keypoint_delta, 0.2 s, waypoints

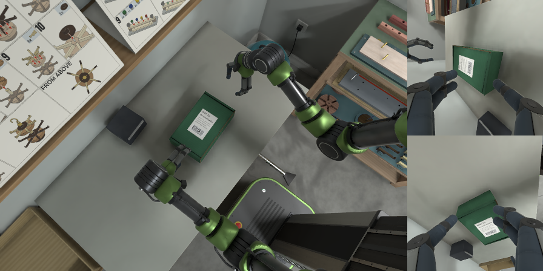R 116 983 502, -21 96 -16, 51 -3 -86, 64, tips 0 -41 146, 12 40 147, -12 40 147. L -85 985 210, 42 67 61, -38 74 -55, 64, tips 0 41 146, 12 -40 147, -12 -40 147. Base. Camera 1159, -1 96 28, 100 1 0

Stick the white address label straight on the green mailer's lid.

R504499504498500504503499497t500500500i500500500m500500500 L500498499499503497502496501t500500500m500500500 B500500500
